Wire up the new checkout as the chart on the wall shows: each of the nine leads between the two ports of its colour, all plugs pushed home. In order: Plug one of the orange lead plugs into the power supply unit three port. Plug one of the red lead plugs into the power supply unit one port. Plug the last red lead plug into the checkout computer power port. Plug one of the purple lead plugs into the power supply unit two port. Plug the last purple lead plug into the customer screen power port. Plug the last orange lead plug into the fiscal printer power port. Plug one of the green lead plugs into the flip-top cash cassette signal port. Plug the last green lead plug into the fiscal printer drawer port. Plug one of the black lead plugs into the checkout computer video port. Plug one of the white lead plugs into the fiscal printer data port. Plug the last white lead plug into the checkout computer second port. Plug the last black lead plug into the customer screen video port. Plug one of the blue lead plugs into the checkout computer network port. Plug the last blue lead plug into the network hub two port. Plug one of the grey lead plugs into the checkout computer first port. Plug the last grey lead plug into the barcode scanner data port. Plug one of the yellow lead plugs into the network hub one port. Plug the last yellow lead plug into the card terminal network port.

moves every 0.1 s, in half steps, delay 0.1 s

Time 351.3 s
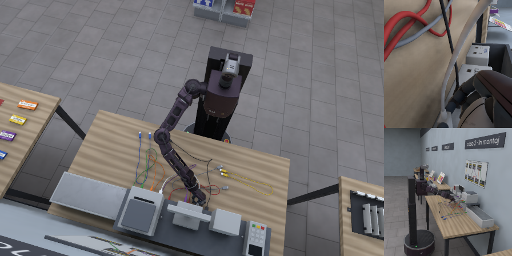C564 R527848290484570430597500478006t514525592i515549594m505538553r491536547l482535543e475787372

R498498490
R496498491
R495498489
hold
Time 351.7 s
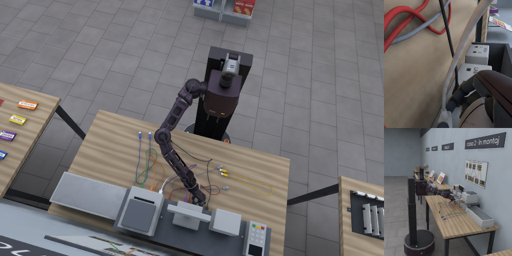C564 R527847290484570430597499478006t514525592i515549594m505538553r491536547l482535543e475786372

hold
Rt500521485i506473475
hold
hold
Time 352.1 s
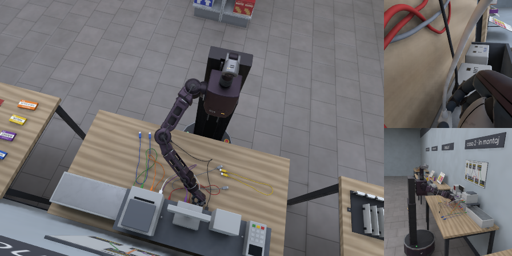C564 R527847290484570430597499478006t514525592i516549593m505538553r491536547l482535543e475786371

R494500487
R493500483
R493500479
R492500477
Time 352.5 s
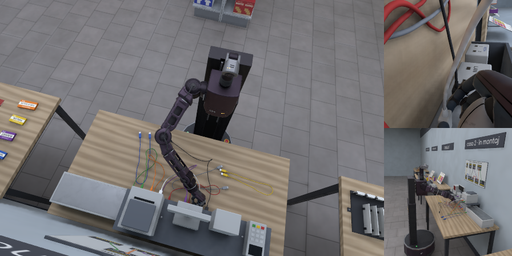C564 R526847289485570430598499478006t514525591i516550593m505538553r491536547l482535543e476785371

hold
Rt503522485i506472478
hold
hold
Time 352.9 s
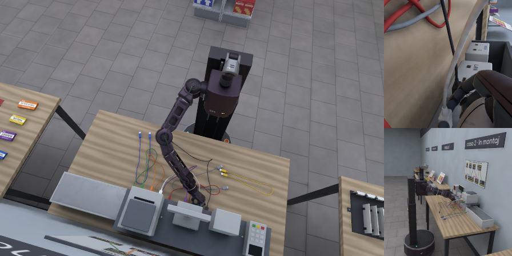C564 R526847288484570430598500478006t515526591i516550593m505538553r491536547l482535543e477784370

R498502496t501512494i503484491
R502502506t499500500i500499500
Rt499498500i500502500
R502500504t500495499i501504499
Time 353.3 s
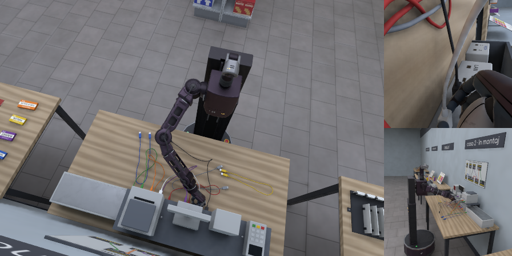C564 R526848288484569430597500478007t515525591i515551593m505538553r491536547l482535543e476786371

Rt499490499i499512498m500499502r500500501l500500501
R502496506t498485500i498520497m500500505r500498503l500499504
R508480523t498489501i498515499m500500505r500499505
R512460543t499495500i499507500m500500505r500499503l500499502
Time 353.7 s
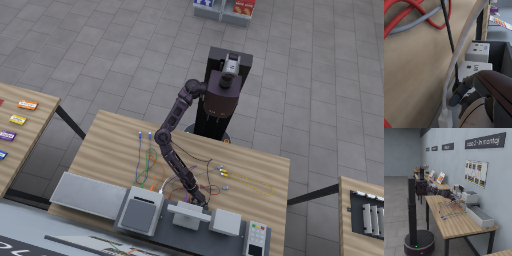C564 R526846290484570430597500477029t513511591i514568591m505537557r491534550l482534546e474786372

R515446555i499500500m500500505l501499503
R513442555r500501503
R515444555m500500503e467478519
R515446555i500499500e469476518
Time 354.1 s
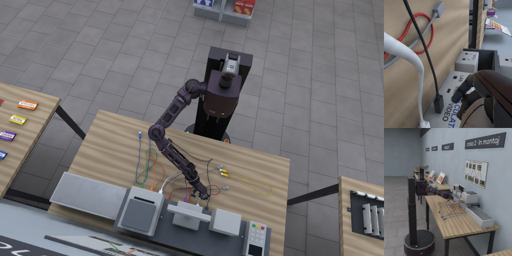C564 R529836301484569430597500477029t513511591i513568591m505537562r492535553l482533548e466784378

R515446555r500500501l500500502e471478519
R515446555e475480517
R514448553r500499501e479482516
R514454546e481482512
